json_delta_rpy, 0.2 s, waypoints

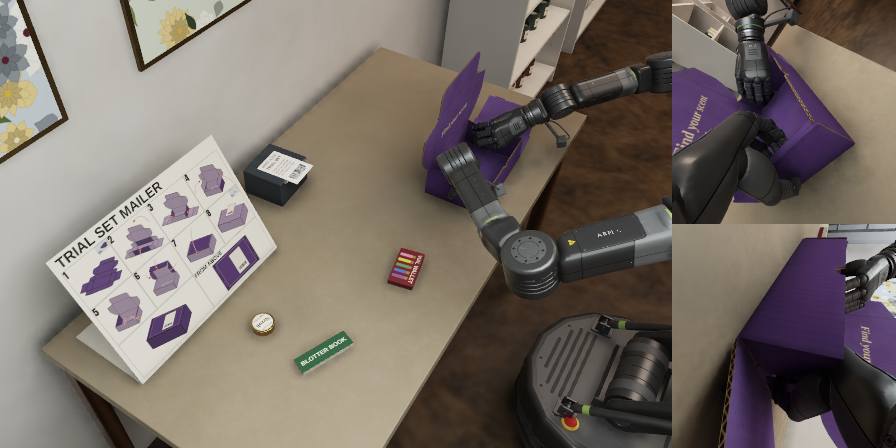R 582 -107 22, 78 -6 -62, 8 100 0, 0, tips 15 35 123, 21 47 124, 5 49 123, -12 49 122, -27 49 109. L 546 101 38, 24 -9 -97, 0 100 -10, 42, tips 15 -19 124, 21 -76 125, 4 -74 125, -13 -71 122, -27 -73 109. Base. Camera 170 1196 1089, 38 -57 -73, -83 -55 0

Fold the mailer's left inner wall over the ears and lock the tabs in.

{"right": {"position": {"x": 0.2, "y": -0.9, "z": -3.4}, "rotation": {"roll": 0.0, "pitch": -0.4, "yaw": -0.1}, "thumb": {"thumb_x": 1.1, "thumb_y": 23.6, "thumb_z": -9.8}, "index": {"index_x": -2.4, "index_y": -16.9, "index_z": -9.0}, "middle": {"middle_x": 0.2, "middle_y": -4.8, "middle_z": -2.8}, "ring": {"ring_x": 0.1, "ring_y": -2.6, "ring_z": -1.6}, "little": {"little_x": 1.0, "little_y": -1.3, "little_z": -0.6}}, "left": {"position": {"x": -0.2, "y": 0.6, "z": -11.9}, "rotation": {"roll": 2.9, "pitch": 0.1, "yaw": 0.6}, "grip": 0.23, "thumb": {"thumb_x": 1.0, "thumb_y": -15.8, "thumb_z": -3.0}, "index": {"index_x": -0.1, "index_y": 7.8, "index_z": -1.1}, "middle": {"middle_x": 0.0, "middle_y": 4.1, "middle_z": -1.1}, "ring": {"ring_x": 0.0, "ring_y": 0.1, "ring_z": 0.0}, "little": {"little_x": 0.0, "little_y": 1.1, "little_z": 0.0}}, "base": {"forward": -0.1, "left": 0.0, "turn_left": 0.0}}
